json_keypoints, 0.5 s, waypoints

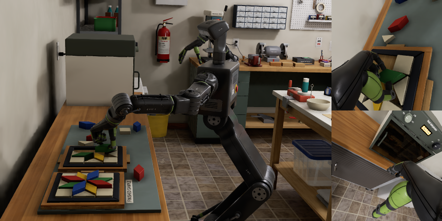R 249 -319 261, -1 0 -100, 97 26 -1, 96, tips 15 -12 123, 21 106 124, 4 106 125, -13 107 122, -28 104 102. L 299 717 54, 0 1 -100, -93 37 1, 18, tips 17 -24 107, 17 -69 108, 6 -45 63, -10 -42 56, -22 -42 51. Base. Camera -382 2106 615, 29 -92 -25, -95 -31 4
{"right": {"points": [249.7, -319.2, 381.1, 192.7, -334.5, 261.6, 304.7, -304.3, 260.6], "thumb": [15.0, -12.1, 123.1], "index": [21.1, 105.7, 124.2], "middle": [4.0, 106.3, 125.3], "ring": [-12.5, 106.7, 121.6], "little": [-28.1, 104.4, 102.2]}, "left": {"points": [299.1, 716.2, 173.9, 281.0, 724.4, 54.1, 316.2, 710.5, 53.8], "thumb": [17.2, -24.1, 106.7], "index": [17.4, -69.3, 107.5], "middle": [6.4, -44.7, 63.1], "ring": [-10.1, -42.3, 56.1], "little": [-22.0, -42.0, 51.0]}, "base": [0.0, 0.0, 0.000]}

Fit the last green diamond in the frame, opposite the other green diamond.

{"right": {"points": [249.6, -320.0, 381.0, 192.5, -334.2, 261.4, 304.9, -305.5, 260.6], "thumb": [14.9, -12.0, 123.1]}, "left": {"points": [298.6, 716.3, 156.1, 287.4, 720.8, 36.2, 308.8, 712.6, 36.1], "thumb": [17.7, -30.0, 105.1], "index": [18.2, -63.7, 105.8], "middle": [6.4, -44.7, 63.0], "ring": [-9.6, -41.0, 57.0], "little": [-21.7, -42.0, 50.8]}, "base": [-0.3, 0.4, 0.000]}
